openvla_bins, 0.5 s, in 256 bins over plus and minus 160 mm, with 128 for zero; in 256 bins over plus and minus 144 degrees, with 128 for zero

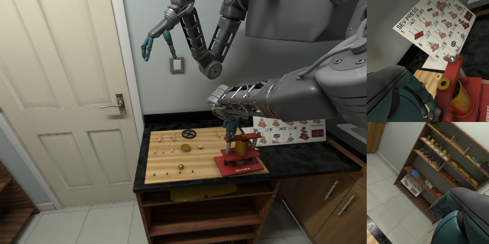R -92 -265 685, 2 86 51, -94 20 -29, 96, tips 15 -12 123, 21 106 124, 4 106 125, -13 107 122. L 195 54 706, 2 86 51, -53 44 -72, 15, tips 15 -31 125, 24 -60 126, 6 -61 125, -10 -40 66. Base. Camera 1465, -2 -86 -51

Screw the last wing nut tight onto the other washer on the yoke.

128 128 128 128 128 128 255 128 128 128 128 128 128 128 128 128 128 128 128 128 131 129 128 135 132 0 129 119 125 127 135 126 128 134 126 128 128 128 128 128 128
